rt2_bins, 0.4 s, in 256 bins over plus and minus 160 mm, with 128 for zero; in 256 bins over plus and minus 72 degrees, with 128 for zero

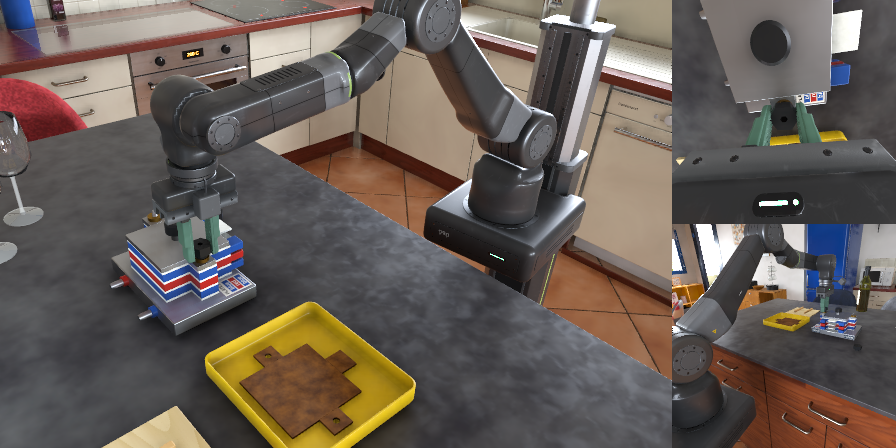R 727 -188 115, 0 0 -100, -98 19 0, 28. Base. Camera 1164 431 628, -66 -54 -53, -65 76 4

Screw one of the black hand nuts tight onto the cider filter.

0 128 128 128 128 128 101 255 128 128 128
